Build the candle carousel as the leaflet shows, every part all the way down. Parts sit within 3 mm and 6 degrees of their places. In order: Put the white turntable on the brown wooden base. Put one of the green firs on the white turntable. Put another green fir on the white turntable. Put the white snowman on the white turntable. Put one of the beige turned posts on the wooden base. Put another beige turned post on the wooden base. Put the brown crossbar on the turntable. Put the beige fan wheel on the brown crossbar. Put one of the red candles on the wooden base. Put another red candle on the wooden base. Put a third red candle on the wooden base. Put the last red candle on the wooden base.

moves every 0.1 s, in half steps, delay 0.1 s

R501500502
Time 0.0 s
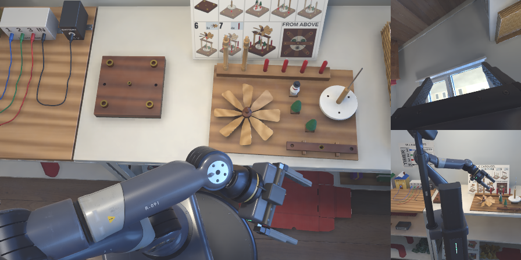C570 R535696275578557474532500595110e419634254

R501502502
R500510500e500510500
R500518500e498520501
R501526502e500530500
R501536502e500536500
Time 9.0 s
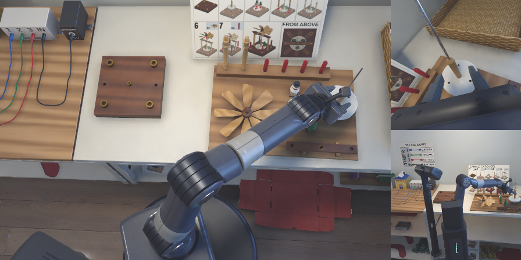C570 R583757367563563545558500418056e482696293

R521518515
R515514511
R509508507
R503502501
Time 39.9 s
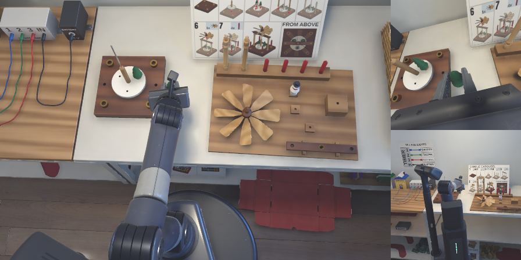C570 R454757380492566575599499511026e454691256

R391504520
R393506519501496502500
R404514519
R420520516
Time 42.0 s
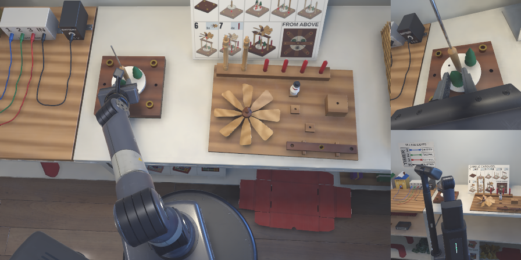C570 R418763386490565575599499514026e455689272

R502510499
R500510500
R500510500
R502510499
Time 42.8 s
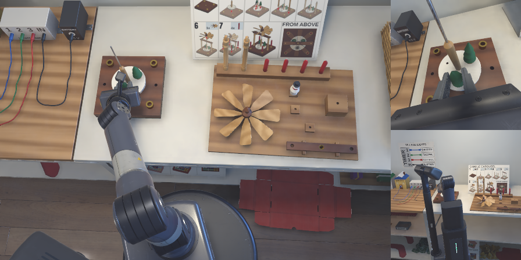C570 R419766385490565575599499514026e454689273

hold
R503500501500498500500
R503498501500496500500
R504498500500492500500
R506498500500488500500
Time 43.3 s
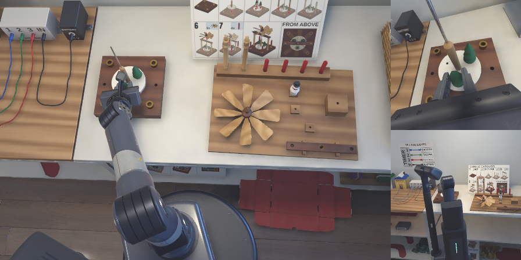C570 R419766385489565575599499515026e455689273

R509500501500486500500
R510500502500482500500
R512500502500478500500
R514500503500476500500
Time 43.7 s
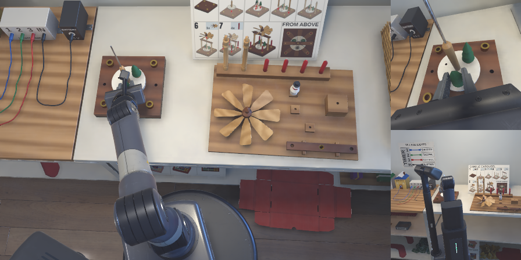C570 R420766386481565573597500526026e455689272

R515500505500472500500
R513500505500470500500
R512500508500468500500
R511498511500466500500
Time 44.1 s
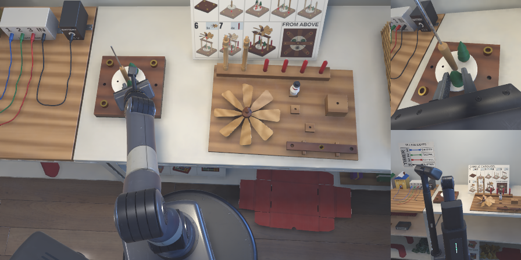C570 R423766386467565568590500544026e455689273

R510498513500464500500
R510498513500464500500
R508500514501464502500
R508500514501464502500
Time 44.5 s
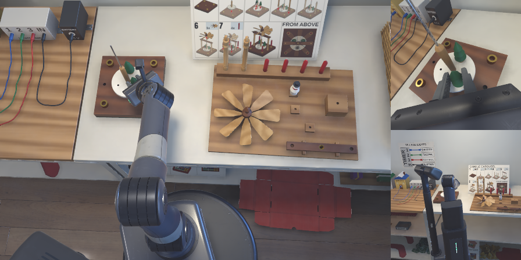C570 R425766388452566558577500564026e455690281

R506500515500464500500
R504498516500466500500
R500500515500468500500
R499500513501470502500
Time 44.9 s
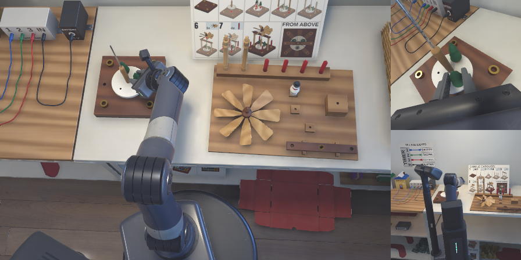C570 R426766392437565542555500584026e457692292

R498500512501472502500
R498498512500474500500
R498498510500476500500
R497500508500480500500
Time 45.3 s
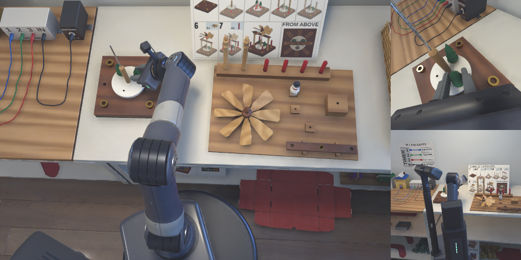C570 R426766395430565529538500593026e458695303

R496500506500484500500
R498500505500488500500
R499498503501492502500
R499498503501496502500
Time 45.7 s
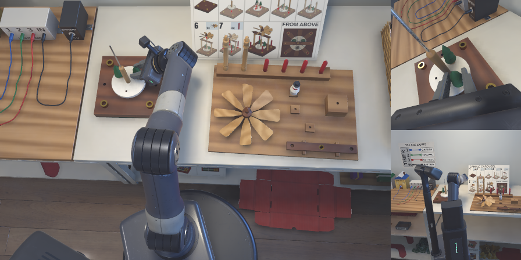C570 R425766397426565518524500597026e459697309

R500498500500498500500
hold
hold
hold
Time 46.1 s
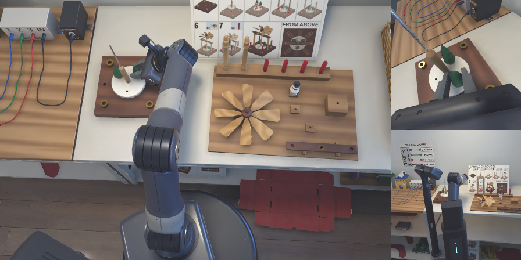C570 R425766397426565516521500598026e459698310

hold
hold
R499498498
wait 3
R499500498502500499510
R499500498502500499503
R501498497500500500508
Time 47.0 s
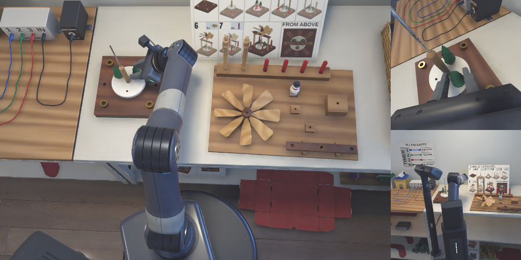C570 R425766397426565516521499598035e459697310

R502498499
hold
hold
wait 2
R514490496500502500500
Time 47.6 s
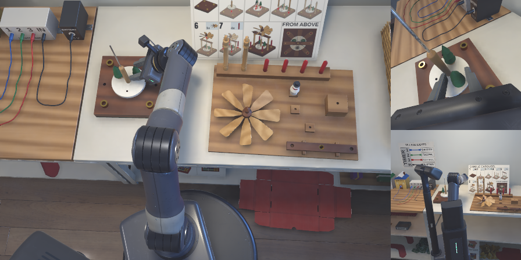C570 R425766397426565516521500598039e459697310

R528480495500506500500
R552470489500512500500
R571466483500520500500
R590470477500528500500
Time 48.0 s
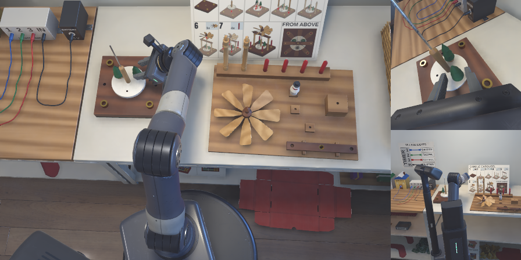C570 R431763396427565520526500597039e461696306

R600478475500532500513
R606486475500534500500
R608494472500536500500
R609498471500536500500
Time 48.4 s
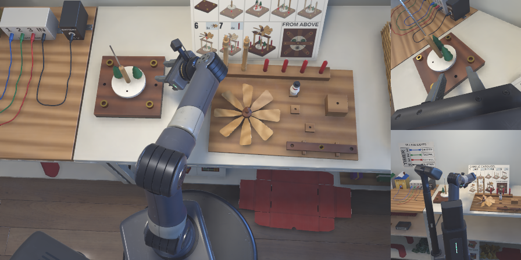C570 R449758391432565534544500590045e463693295

R609498471499536498500
R609500471499536498500
R609500471501536497500
R610500473500536500500
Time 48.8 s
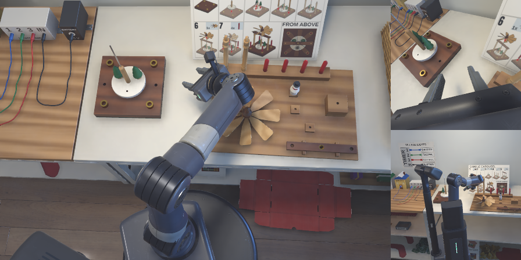C570 R476757385445565553569500572052e465691288

R610500473500536500500
R610502473499534498500
R613504474499534498500
R612508477500534500500
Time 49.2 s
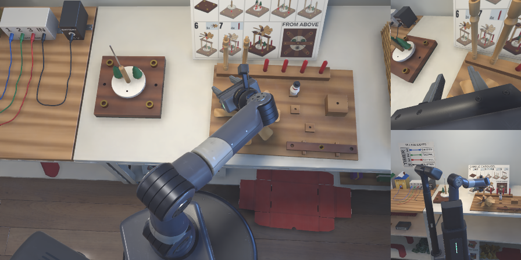C570 R496757379459564564584499555052e467691284

R613510480500534500500
R612514483499532498500
R614518487499532498500
R613522491500532500500
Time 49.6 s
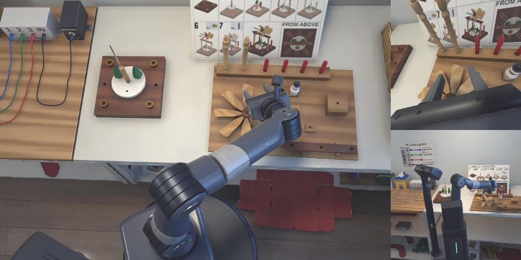C570 R524759374478565573595499530052e473692286

R610526497502532499500
R596532507499530498500
R581534516499526498500
R551530522500520500500
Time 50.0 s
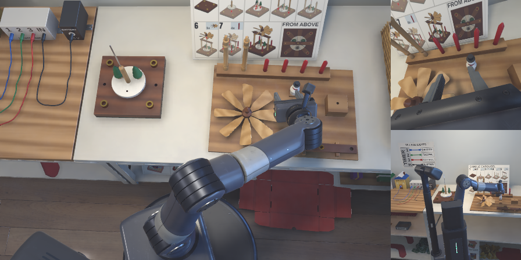C570 R547765373495565576600499507052e483696289

R523524523500512500500
R506512515501506497500
R500504506
R498500501
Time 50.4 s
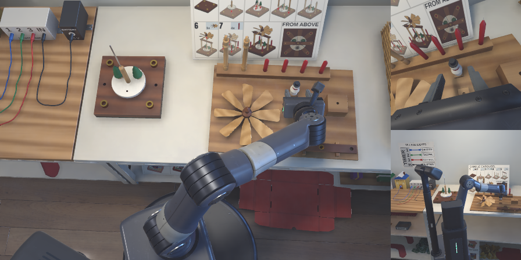C570 R554770377503564576600499497052e487698292

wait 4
R498498501
hold
hold
hold
R499510513
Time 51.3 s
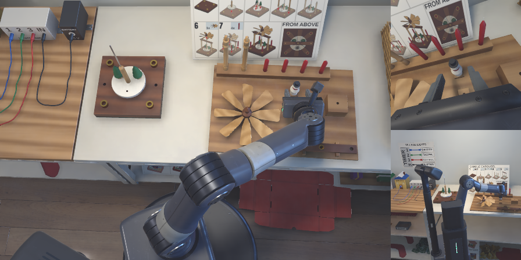C570 R554770378503564577600499497052e487698292

R499520524498500501500
R500526530
R502524530
R501520523
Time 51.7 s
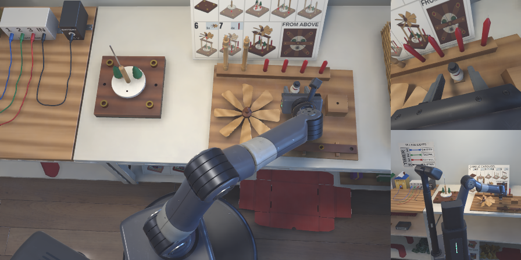C570 R554774383503565576600499497052e489699295

R500512515
R499506507
hold
hold
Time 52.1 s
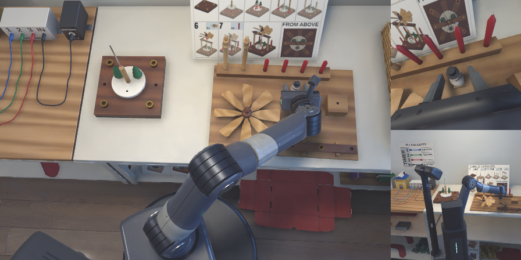C570 R554777386503565576600499497052e491701298

R499498498500500500468
hold
hold
hold
hold
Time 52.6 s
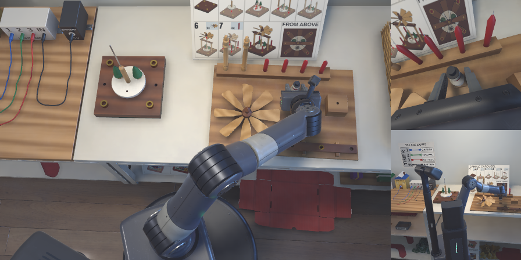C570 R554777386503565576600499497034e491701298

hold
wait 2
R498496501500500500490
R498490501
R500484500
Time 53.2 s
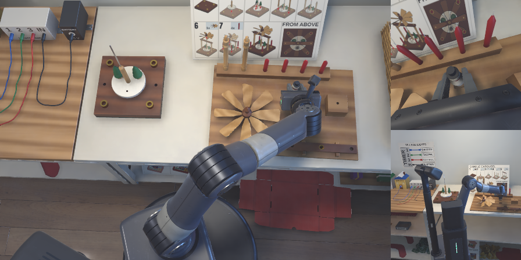C570 R554776386503565576600499497028e491701298

R499480498
R494470500
R483460501500498500500
R458452503500496500500
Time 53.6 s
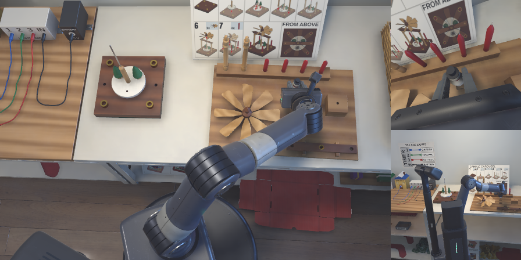C570 R553771386503565576600499497027e490700297

R432450505500494500500
R411458505500490500500
R397468502500490500500
R391478498500490500500
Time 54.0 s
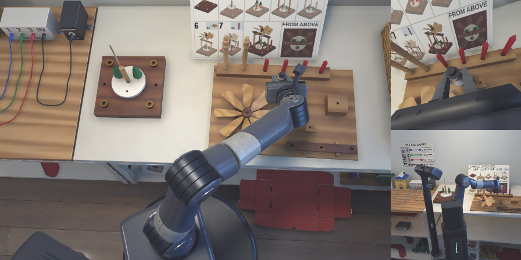C570 R541762387499565576600499501027e480695293

R391486494501492502500
R391492489501492502500
R392496487498492501500
R391500483498494501500
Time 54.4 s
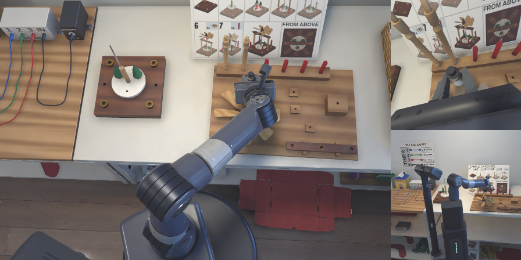C570 R514759385494565576600499508027e466691284

R393502482500494500500
R392502481500494500500
R395504482500494500500
R395506483
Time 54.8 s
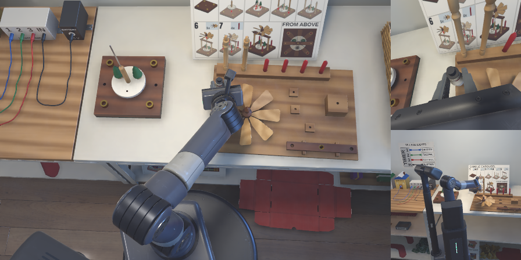C570 R494760382492565576599499511027e455689273

R392506485499496503500
R392504487498494501500
R392502491500494500500
R393500498500494500500
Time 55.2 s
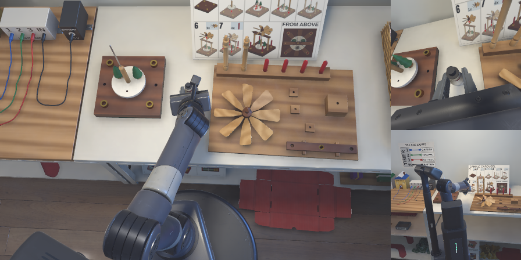C570 R468761378489565575599499515027e451690261

R390498501501494502500
R391496509501494502500
R391494515500494500500
R393494524498494501500
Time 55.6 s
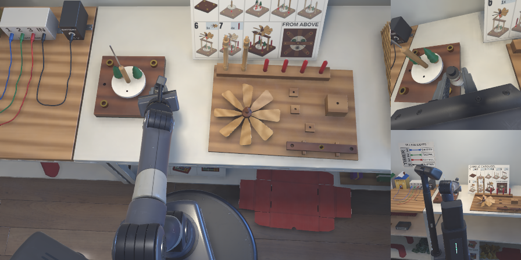C570 R444761378486565575598499518027e455691257

R395496529499494503500
R406504529501494502500
R420514525
R449522517500496500500
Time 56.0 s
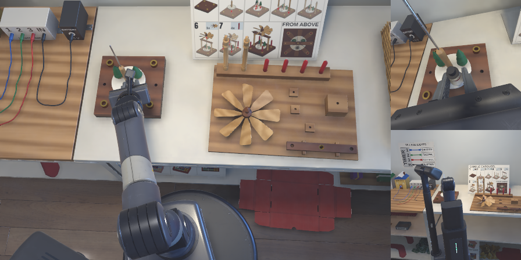C570 R423761384483565574598500522027e457690266

R473522509
R493514503
hold
hold
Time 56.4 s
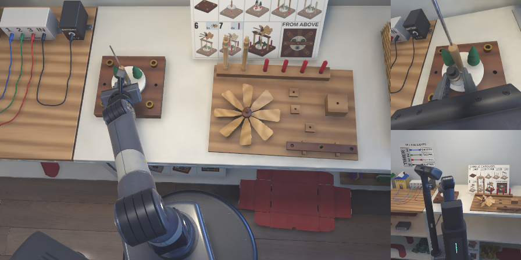C570 R418765386482565574597500523027e455689272

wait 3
R503500501
hold
hold
R502500499
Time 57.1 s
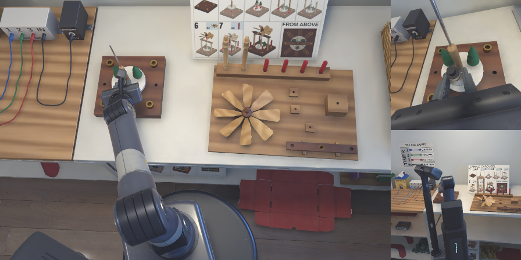C570 R418765386482565574597500523027e455689272

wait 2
R502500499
R504502498500502500500
R504506498
R502508499
R500510500
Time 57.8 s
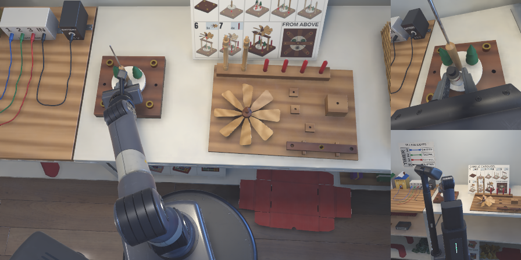C570 R418766386483565574597500522027e455689272

R500512500
R500512500
R502510499
hold
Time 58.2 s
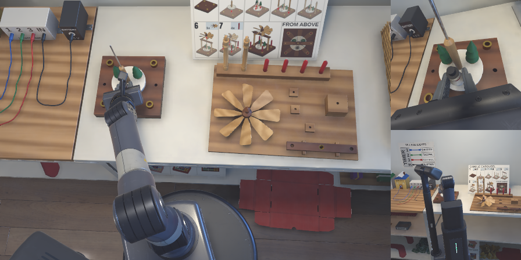C570 R418768386483565574597500522027e454689273

hold
hold
R500502500498500501510
R500500500498500501505
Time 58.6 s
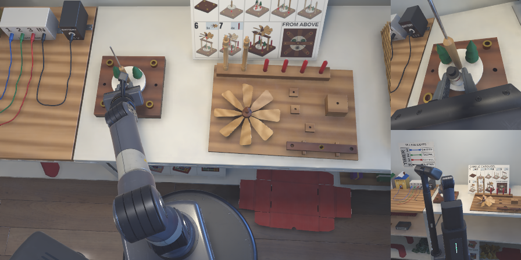C570 R418768386483565574597500523028e454689274

hold
R502498499
R502500499500500500510
hold
hold
